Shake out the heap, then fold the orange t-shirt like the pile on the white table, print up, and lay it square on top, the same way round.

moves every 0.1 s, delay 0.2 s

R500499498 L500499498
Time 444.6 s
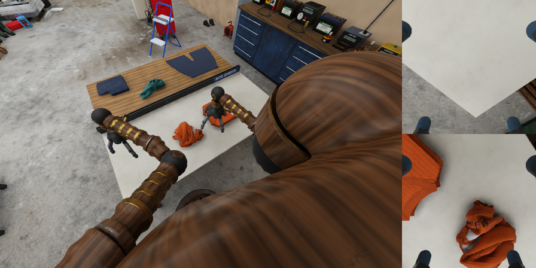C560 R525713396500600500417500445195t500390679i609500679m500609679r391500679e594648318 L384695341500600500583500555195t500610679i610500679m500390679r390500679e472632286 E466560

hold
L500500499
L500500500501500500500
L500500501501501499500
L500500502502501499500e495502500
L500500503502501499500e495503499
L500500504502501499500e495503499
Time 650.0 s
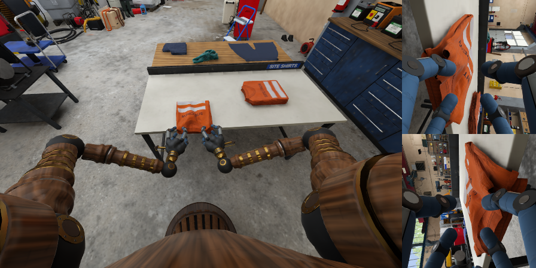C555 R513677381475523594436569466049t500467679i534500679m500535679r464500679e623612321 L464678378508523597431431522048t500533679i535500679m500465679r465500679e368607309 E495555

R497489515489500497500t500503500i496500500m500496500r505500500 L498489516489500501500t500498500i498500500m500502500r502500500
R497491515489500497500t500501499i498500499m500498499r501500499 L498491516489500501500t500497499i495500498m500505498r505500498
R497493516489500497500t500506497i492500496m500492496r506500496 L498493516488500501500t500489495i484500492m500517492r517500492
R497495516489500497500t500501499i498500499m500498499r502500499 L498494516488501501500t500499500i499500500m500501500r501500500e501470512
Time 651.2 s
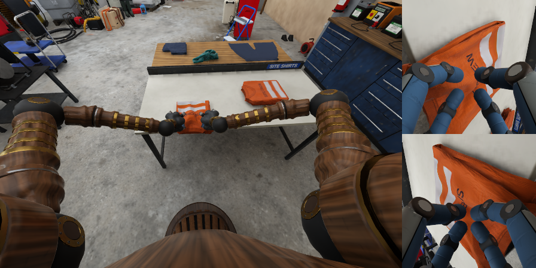C555 R509675405481568571444552435026t500477679i522500678m500522678r478500678e614581339 L461675402506567574434447553030t500525679i524500678m500475679r476500679e371575323 E495555

R499507516490500497500 L499508515489500501500
R499508510490500497500e479479513 L499508510489500501500
R499507505492500498500e482486510 L499508505492500501500e516488511
R500509501496500499500 L500509502496500500500
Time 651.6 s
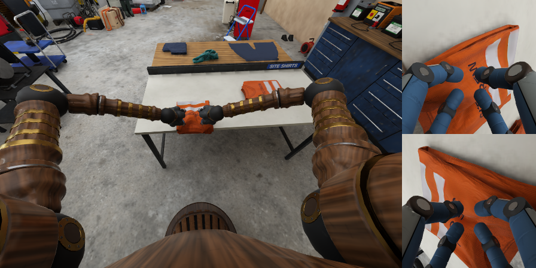C555 R509679413484578560446544428029t500475679i524500679m500524679r476500679e606572344 L461679410505579562434456561030t500525679i524500678m500475679r476500679e378568328 E495555

R501511499 L500510499
R501512498 L500512498
R500511499 L500512499
R500511499 L500511499
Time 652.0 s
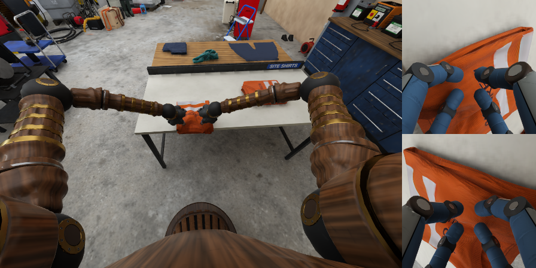C555 R508684414485582556447541426029t500475679i525500679m500524679r475500679e604574345 L461684411505582557434460564030t500525679i524500678m500475679r475500679e380569329 E495555

R500510499 L500509499
R500507499 L500507498
R500503499 L500504498
R500501497 L499501498
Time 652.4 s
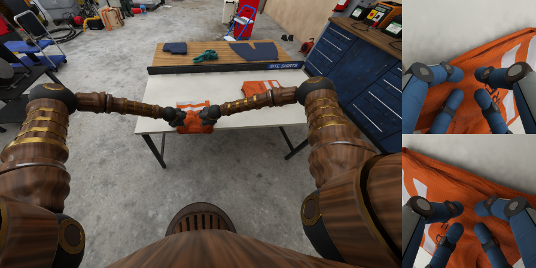C555 R508689414485582556447541426029t500475679i524500679m500524679r475500679e603577345 L461689411505582557434460564030t500525679i524500678m500475679r475500679e381573329 E495555

R500500496 L500500497
R501500495 L500499495
R501500493 L501499493
R501499491i501501501m501501500 L501499492i501499501
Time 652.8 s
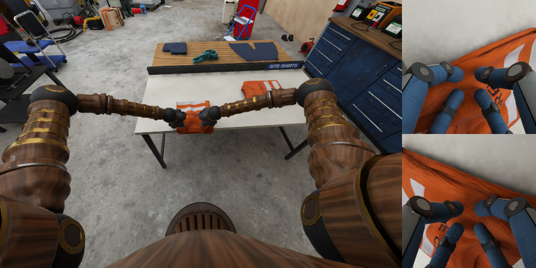C555 R508690413485582556447541426029t500475679i524500678m500524679r475500679e604578345 L461690410505582557434460564030t500525679i524500678m500475679r475500679e380573329 E495555

R501499491 L501499491
R501499491 L501499490
R500500492 L501500491
R500500495m501502500
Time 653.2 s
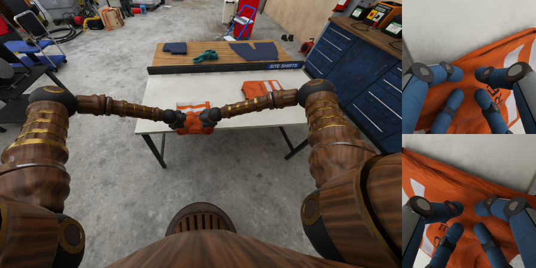C555 R509690410485582556447541426029t500475679i525500679m500524679r475500679e605578344 L461690407505582557434459564030t500525679i525500679m500475679r475500679e379574328 E495555

hold
hold
Rm500501501
hold
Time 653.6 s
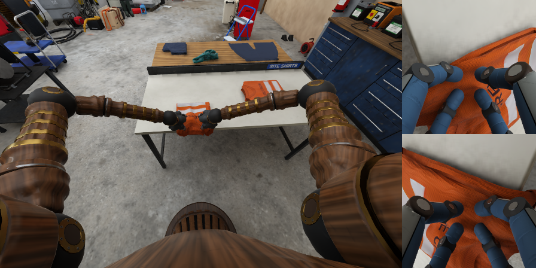C555 R509690409485582556447541426030t500475679i524500679m500525678r475500679e606579344 L461690405505582557434460564030t500525679i525500679m500475679r475500679e379574328 E495555

hold
Lm501500501
hold
Ri502501500
Rm501501501 Lm501500500
hold
Rt500499500i502501501m501502501r499500500 Lm501499499
R500494498t500493500i509501501m500508501r493500501 L500494498t500506499i506500499m501493499r494500500
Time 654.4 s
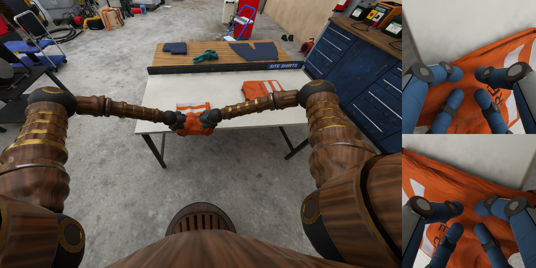C555 R509690409485582556447541426030t500475679i525500678m500525679r475500679e606579344 L461690405505582557434460564030t500525679i525500679m500476679r475500679e379574328 E495555

R501487498t500490499i514501500m500513500r490500500 L499487498501500500500t500510500i510500500m501487500r490500500
R501483498501500500500t500492500i514501500m500513500 L499483498502500500500m500487500
R501482499502500500500t500496500i505500500m500505500 L499483498502500500500m499494500
R501483498502500500500i499499500m500500499 L500484498502500500500m499500500
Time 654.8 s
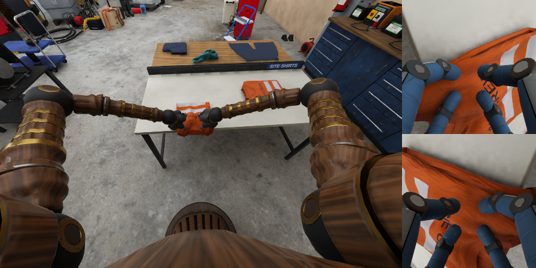C555 R509686408485581556447541426050t500466679i536501679m500535679r467500679e607576343 L461685405505581558434459563049t500534679i533500679m501465678r468500679e377571327 E495555

R501486498502500501500 L500485497e499491500
R501488495504500502500m500498500 L500487495504500500500e496495498
R502488493508500502500i499500500e510507494 L501488493509500499500
R501488488511500503500i499500500e512512492 L501489488511500499500
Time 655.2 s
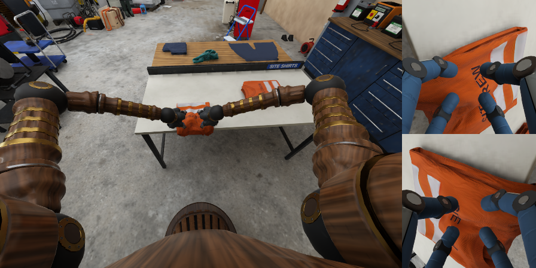C555 R510679407484579559446543428051t500465679i536500679m500536679r465500679e610574342 L460679404505579561434456561050t500535679i535500679m500465678r466500679e375568326 E495555

R501488484512500503500e513517490 L501488484512500499500
R501490480512500503500e515522488 L502490480512500499500
R502491479511500503500 L503491478512500499500
R502492478511500503500 L502492477512500499500
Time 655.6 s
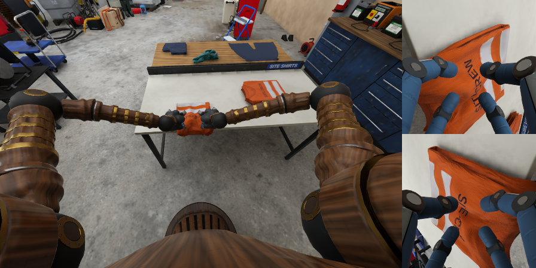C555 R510674402481567571444552436050t500465679i535500679m500535679r465500679e616580338 L461674399506567574433448553050t500535679i535500679m500465678r466500679e370575322 E495555

R502493477512500503500 L502493477512500499500
R502494477512500503500 L502495478512500499500
R502496478512500503500 L502496479512500499500
R502498481512500503500 L502498480512500499500
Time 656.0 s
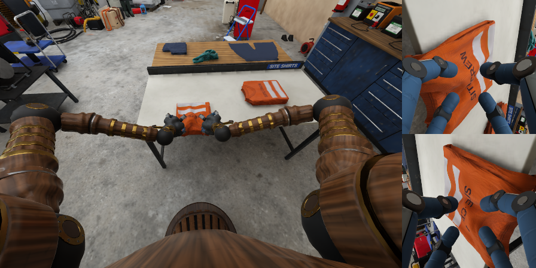C555 R511670393478554582442560445050t500465679i535500679m500535679r465500679e621590332 L462670390507554584433440544050t500535679i535500679m500465678r466500679e366584317 E495555

R501499482512500503500 L502499482512500499500
R502500483512500504500 L502500483513500499500
R502500483512500504500 L501500483513500500500
R501500483512500503500 L502500483512500499500e505521495
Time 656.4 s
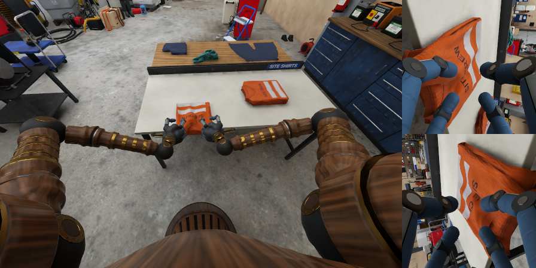C555 R511669386476540589439565454050t500465679i535500679m500535679r465500679e623598328 L462669383508540591432435534050t500535679i535500679m500465678r466500679e364592313 E495555

R501500484512500503500 L502500484512500499500e506520496
R502501485512500503500 L501501484513500499500e507522495
R502501485512500503500 L501501484513499499500
R501501485512500503500 L502501485512499499500
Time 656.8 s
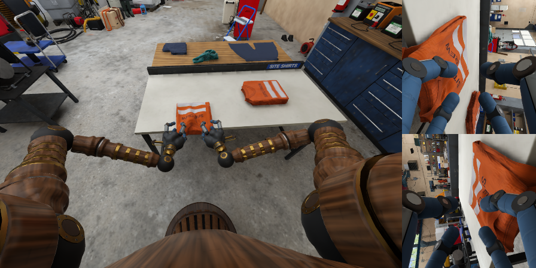C555 R512668379474520594436569468050t500465679i535500679m500535679r465500679e624609322 L463668376509520598431431520050t500535679i535500679m500465678r466500679e366604310 E495555

R501501485511500503500 L502501485512500499500e505524489
R501500489508500503500 L501501489509500500500e501519488
L500500495
hold
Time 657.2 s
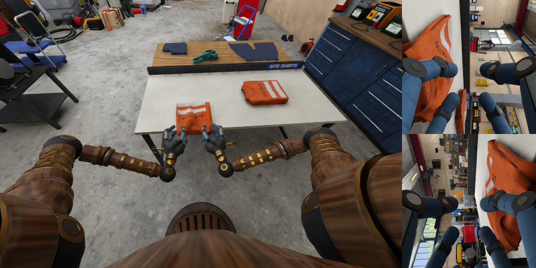C555 R512668374473505596433571477050t500465679i535500679m500535679r465500679e622615319 L464668371508505600430429509050t500535679i535500679m500465678r466500679e368611307 E495555

hold
hold
hold
hold
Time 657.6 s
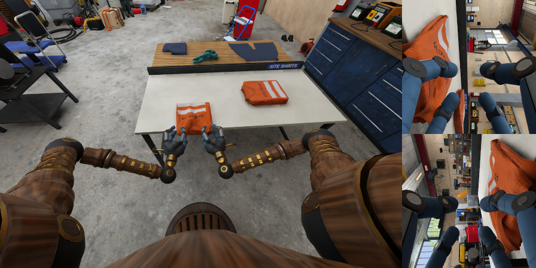C555 R513668374473504596432571479050t500465679i535500679m500535679r465500679e622617318 L464668370508503600430429508050t500535679i535500679m500465678r466500679e368614305 E495555

hold
L500500498
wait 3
R500502499e498502503 L500502499e500502500
R500509499e498509503 L500508499e500509500
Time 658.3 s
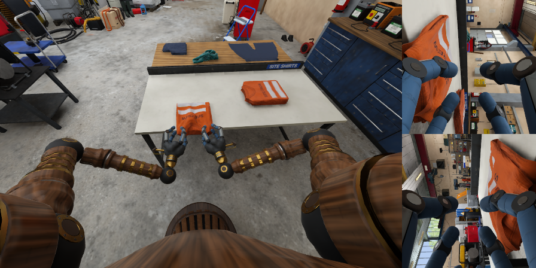C555 R513668374473504596432571479050t500465679i535500679m500535679r465500679e622617318 L464668370508503600430429508050t500535679i535500679m500465678r466500679e368614305 E495555

R500516499e499517501 L500516499e500516500
R500522499e498522500 L500522500e501521500
R500525499e497524500 L501525499e501523500
R500524499e498524500 L501523499e501522500
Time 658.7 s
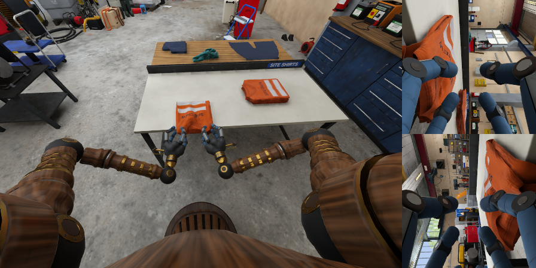C555 R513669374473504596432571479050t500465679i535500679m500535679r465500679e622617319 L464669370508503600430429508050t500535679i535500679m500465678r466500679e369614305 E495555

R500521499e499522500 L500521499e500521500
R500519499e499521500 L499520499e499520500
R500519499e499521501 L499519499e499519500
R500520499e499521501 L500520499e500520500
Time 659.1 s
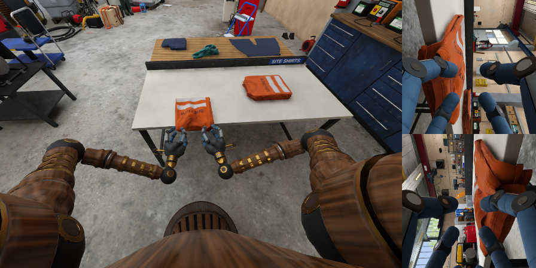C555 R513670374473503596432571479050t500465679i535500679m500535679r465500679e621617318 L464670370508503600430429508050t500535679i535500679m500465678r466500679e369615305 E495555

R500518499e499520501 L500518499e499519500
R500512499e501517501 L500512499e498515501
hold
hold
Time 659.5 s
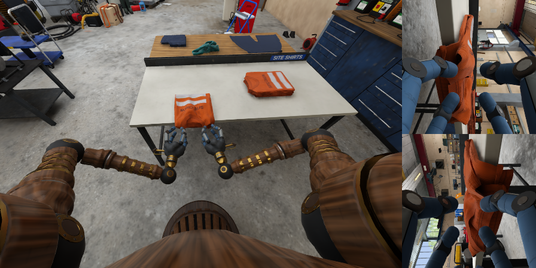C555 R513669374473504596432570479050t500465679i535500679m500535679r465500679e622617319 L464669370508503600430429508050t500535679i535500679m500465678r466500679e368614305 E495555

hold
hold
hold
R500505501t500497500i503500500m500503500r497500500 L500504501t500503499i503500499m500497500r497500500
R501509502t500491500i509500500m500509500r491500500 L500507502t500508499i508500499m500491500r491500500
